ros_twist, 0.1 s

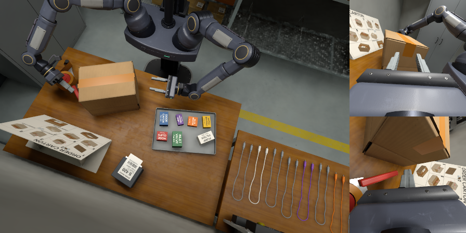R 576 -345 940, 24 79 -57, 52 40 76, 0. L 427 63 999, 17 -98 7, -97 -15 21, 45. Base. Camera 888 269 1937, -33 -4 -94, -30 95 6

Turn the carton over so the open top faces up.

right_twist: {linear: {x: 0.017, y: 0.021, z: 0.015}, angular: {x: -0.04, y: -0.58, z: 0.53}}
right_gripper: {position: 0.000}
left_twist: {linear: {x: -0.032, y: -0.078, z: -0.056}, angular: {x: -0.20, y: 1.12, z: 0.37}}
left_gripper: {position: 0.045}
cmd_vel: {linear: {x: 0.000, y: 0.000}, angular: {z: 0.00}}
